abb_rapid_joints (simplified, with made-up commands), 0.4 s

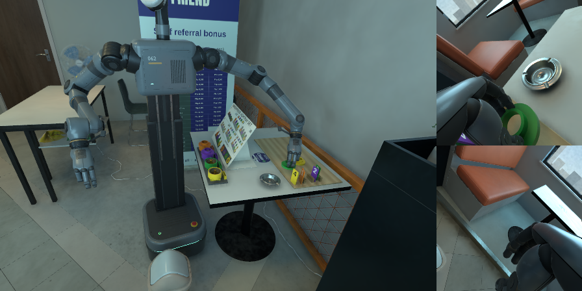R joints -37 47 -3 129 26 -46 18, 374 -369 914, -1 -2 -100, 100 9 -1, 34, tips 17 22 123, 26 72 125, 6 72 124, -13 40 67. L joints 2 76 -33 61 138 -42 -85, 390 605 828, 0 0 -100, -87 49 0, 40, tips 16 -18 123, 26 -75 125, 6 -73 124, -13 -40 60. Torso joints 791. Base. Camera 1210 -183 1484, -81 34 -48, 37 93 5
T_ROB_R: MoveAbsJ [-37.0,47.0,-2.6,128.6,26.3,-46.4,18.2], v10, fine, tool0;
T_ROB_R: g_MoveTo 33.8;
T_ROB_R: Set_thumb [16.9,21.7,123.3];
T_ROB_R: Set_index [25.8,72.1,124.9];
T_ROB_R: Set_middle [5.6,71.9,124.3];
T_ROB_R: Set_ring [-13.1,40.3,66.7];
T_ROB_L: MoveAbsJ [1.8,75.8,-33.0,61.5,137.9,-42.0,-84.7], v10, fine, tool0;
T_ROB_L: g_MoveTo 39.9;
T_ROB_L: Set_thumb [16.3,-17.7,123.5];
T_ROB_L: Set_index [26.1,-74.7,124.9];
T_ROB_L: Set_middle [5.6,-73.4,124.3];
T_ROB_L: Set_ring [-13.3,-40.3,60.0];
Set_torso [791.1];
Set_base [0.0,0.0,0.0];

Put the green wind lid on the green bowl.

T_ROB_R: MoveAbsJ [-37.0,47.0,-2.5,128.7,26.3,-46.4,18.2], v10, fine, tool0;
T_ROB_R: g_MoveTo 34.5;
T_ROB_R: Set_thumb [17.1,21.5,123.5];
T_ROB_R: Set_index [25.9,72.6,124.8];
T_ROB_R: Set_ring [-13.3,40.3,66.8];
T_ROB_L: MoveAbsJ [0.9,87.9,-34.5,83.6,138.2,-42.1,-84.1], v300, fine, tool0;
T_ROB_L: g_MoveTo 25.4;
T_ROB_L: Set_thumb [17.5,-31.5,121.3];
T_ROB_L: Set_index [25.1,-67.2,123.5];
T_ROB_L: Set_middle [5.6,-66.2,122.3];
T_ROB_L: Set_ring [-13.2,-41.3,57.0];
